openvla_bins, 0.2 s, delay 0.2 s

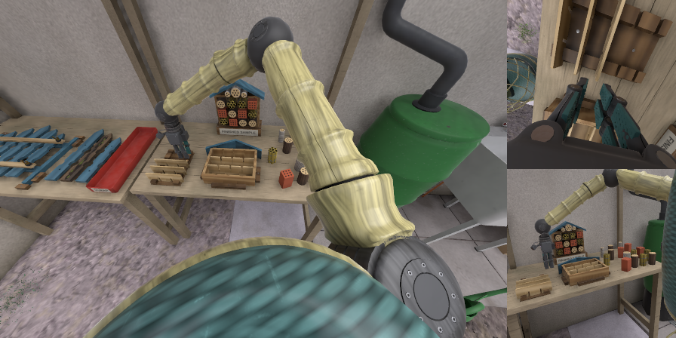R -352 -82 863, 1 65 76, 7 -76 65, 24. Head -26 49. Camera 735, 0 -65 -76

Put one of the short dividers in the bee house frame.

101 128 134 128 128 128 55 128 128
